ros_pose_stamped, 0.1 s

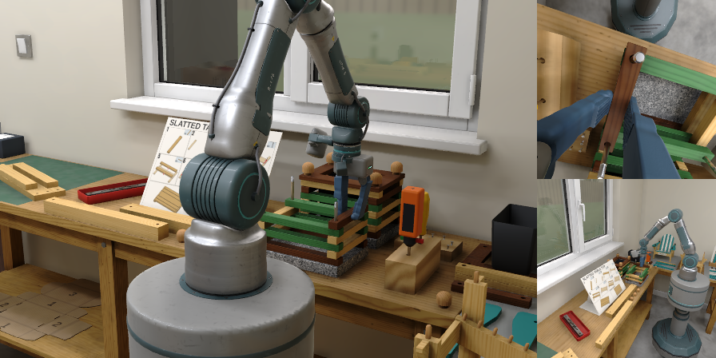R 457 -167 131, 2 1 -100, 33 94 1, 22. Base. Camera -1107 -351 647, 94 22 -27, 23 -97 0
pose: {position: {x: 0.4567, y: -0.1670, z: 0.1315}, orientation: {x: 0.166, y: 0.986, z: 0.005, w: 0.008}}
gripper: {position: 0.0224}
base: {forward: 0.0000, left: 0.0000, turn_left: 0.000}

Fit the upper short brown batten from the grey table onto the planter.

pose: {position: {x: 0.4564, y: -0.1669, z: 0.1302}, orientation: {x: 0.168, y: 0.986, z: 0.005, w: 0.008}}
gripper: {position: 0.0116}
base: {forward: -0.0001, left: -0.0001, turn_left: 0.000}
